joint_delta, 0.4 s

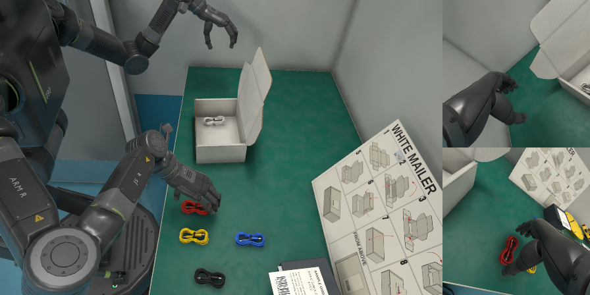R joints 68 56 -90 127 29 -83 93, 417 -215 845, 0 0 -100, 96 -26 0, 92, tips 15 -7 124, 21 100 126, 4 100 125, -13 100 121, -27 99 105. L joints 42 24 6 103 35 -98 -9, 550 320 1015, 17 -4 -99, -96 24 -17, 62, tips 15 -8 125, 21 -85 125, 4 -85 125, -13 -86 121, -28 -88 109. Torso joints 292. Base. Camera 396 -690 1533, 12 69 -71, 99 -13 4

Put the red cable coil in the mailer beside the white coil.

R484494494486480512505489t500508500i500493500m500492500r500491500l500493503 L500500500500500500500499t500500500i500499500m500500500l500501500 B500500500
